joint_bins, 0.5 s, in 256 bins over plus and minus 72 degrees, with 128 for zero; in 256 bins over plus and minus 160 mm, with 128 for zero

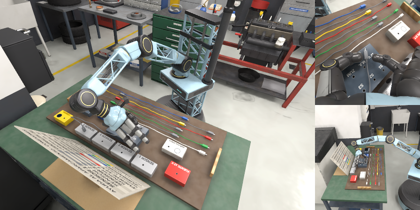R joints -9 56 35 49 11 107 -38, 690 418 65, -67 29 -69, 29 95 12, 23, tips 0 -25 158, 30 125 156, 0 22 160, -30 125 157. Torso joints 241. Base. Camera 933 887 704, -44 -58 -68, -82 56 5

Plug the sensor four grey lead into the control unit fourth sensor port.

128 128 128 130 128 126 127 37 128 128 128 128 128 128 128 126 128 128 128 128 128 128 128 128
